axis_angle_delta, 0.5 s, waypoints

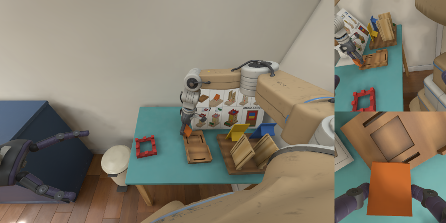R 408 -344 76, 1 -1 -100, -49 87 -1, 44, tips 0 -31 146, 0 30 146. L 321 83 338, -29 -86 -43, -89 41 -22, 126, tips 0 75 146, 0 -74 147. Base. Camera 88 -41 663, 60 -35 -72, -50 -86 0

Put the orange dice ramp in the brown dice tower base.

right position: -2.9 -2.4 -0.1; rotation: 0.01 0.00 -1.00 37.0; gripper: 2.9; thumb: 0.0 2.3 -0.7; index: 0.0 -3.3 -1.2
left position: 0.0 0.0 0.0
base: 0.1 0.0 0.0
